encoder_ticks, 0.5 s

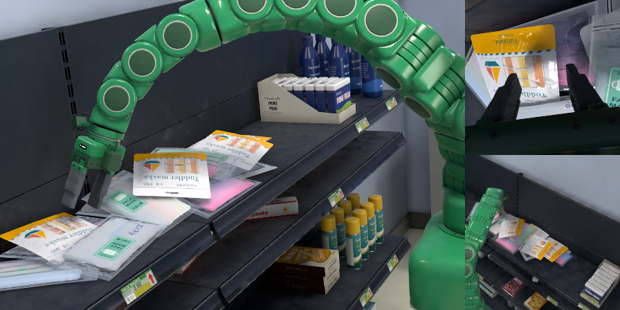R joints -50 13 13 16 -15 16 -141, 704 469 71, 30 34 -89, -1 -93 -36, 62. Camera -266 1478 521, 50 -82 -27, -86 -50 -10
1479,2196,2199,2227,1882,2235,442,62

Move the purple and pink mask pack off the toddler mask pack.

1475,2210,2197,2226,1888,2221,447,62
